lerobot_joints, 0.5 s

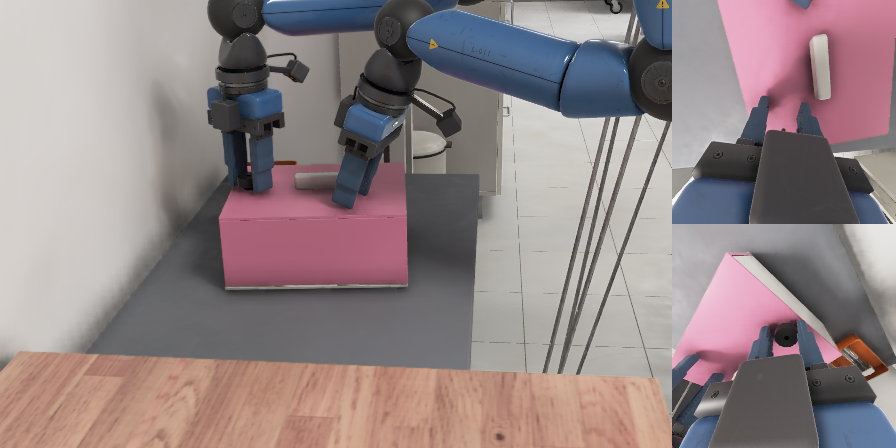R joints -29 29 63 0 -92 -30, 541 37 960, 1 0 -100, 86 -51 1, 36. L joints -27 -13 113 -5 -81 14, 397 72 958, 34 -8 -94, -24 -97 0, 41. Torso joints 845. Base. Camera 210 1200 1372, 17 -91 -37, -99 -17 -4
{"right_j1.pos": -28.9, "right_j2.pos": 28.7, "right_j3.pos": 63.3, "right_j4.pos": -0.4, "right_j5.pos": -91.8, "right_j6.pos": -30.5, "right_grip.pos": 38, "left_j1.pos": -27.2, "left_j2.pos": -13.1, "left_j3.pos": 113.4, "left_j4.pos": -4.6, "left_j5.pos": -80.7, "left_j6.pos": 13.6, "left_grip.pos": 43, "t1.pos": 845.0, "forward.pos": 0.0, "left.pos": 0.0, "turn_left.pos": 0.0}

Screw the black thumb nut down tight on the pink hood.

{"right_j1.pos": -27.9, "right_j2.pos": 29.8, "right_j3.pos": 61.3, "right_j4.pos": -0.3, "right_j5.pos": -91.2, "right_j6.pos": -31.5, "right_grip.pos": 37, "left_j1.pos": -26.8, "left_j2.pos": -12.8, "left_j3.pos": 111.8, "left_j4.pos": -4.3, "left_j5.pos": -79.9, "left_j6.pos": 13.3, "left_grip.pos": 43, "t1.pos": 844.5, "forward.pos": 0.1, "left.pos": 0.0, "turn_left.pos": 0.0}
